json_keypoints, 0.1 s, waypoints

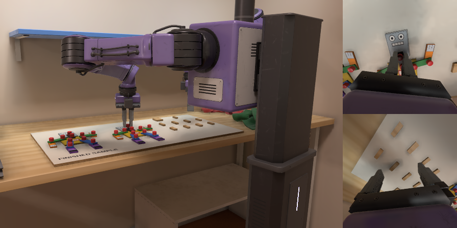R 419 -160 86, -1 0 -100, -70 71 0, 94. L 485 139 40, 11 -6 -99, -50 -86 0, 15. Base. Camera -518 834 321, 72 -67 -19, -68 -73 1
{"right": {"points": [419.9, -160.2, 205.8, 459.0, -200.6, 85.6, 379.5, -119.5, 86.1]}, "left": {"points": [471.8, 145.4, 159.1, 475.8, 123.4, 39.9, 493.5, 153.7, 40.1]}, "base": [0.0, 0.0, 0.000]}

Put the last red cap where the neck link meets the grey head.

{"right": {"points": [418.8, -160.0, 206.7, 458.3, -200.7, 86.7, 379.3, -119.0, 86.7]}, "left": {"points": [471.7, 145.4, 154.8, 479.5, 129.9, 35.6, 489.6, 147.2, 35.7]}, "base": [0.6, 0.0, 0.000]}
